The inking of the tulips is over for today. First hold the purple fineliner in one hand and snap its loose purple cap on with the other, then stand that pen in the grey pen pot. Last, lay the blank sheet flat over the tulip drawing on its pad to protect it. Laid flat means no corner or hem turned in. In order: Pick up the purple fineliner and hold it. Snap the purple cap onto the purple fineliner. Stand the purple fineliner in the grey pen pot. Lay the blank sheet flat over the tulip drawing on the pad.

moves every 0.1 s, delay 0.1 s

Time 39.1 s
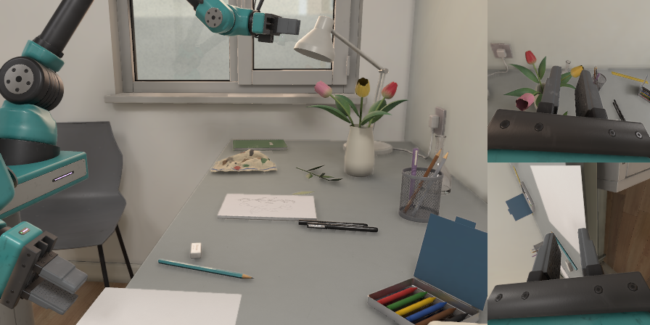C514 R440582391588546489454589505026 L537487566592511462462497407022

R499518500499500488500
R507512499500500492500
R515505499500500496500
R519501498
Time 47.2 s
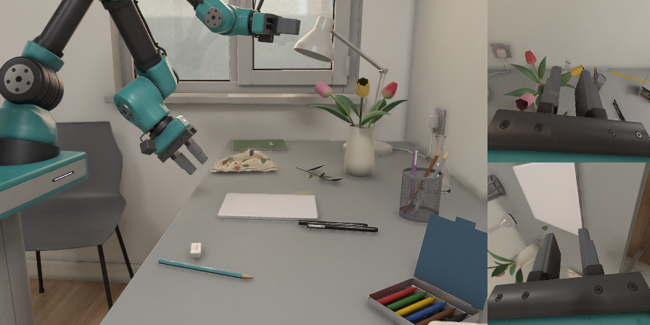C514 R473564500567574492426567508026 L537487566592511462462497407022

R496492501
hold
R500500500
hold
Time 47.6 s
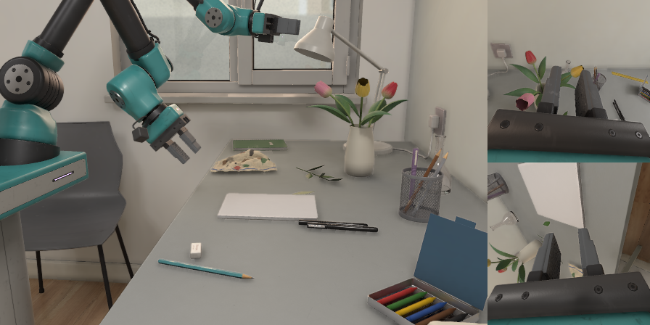C514 R470560500566574492426567508026 L537487566592511462462497407022

hold
hold
hold
hold
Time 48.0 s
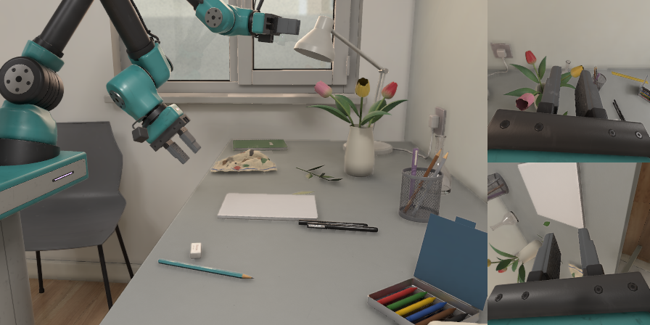C514 R470560500566574492426567508026 L537487566592511462462497407022

hold
hold
hold
hold
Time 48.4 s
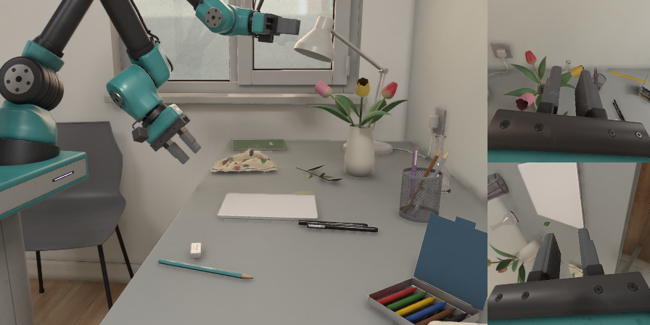C514 R470560500566574492426567508026 L537487566592511462462497407022

done
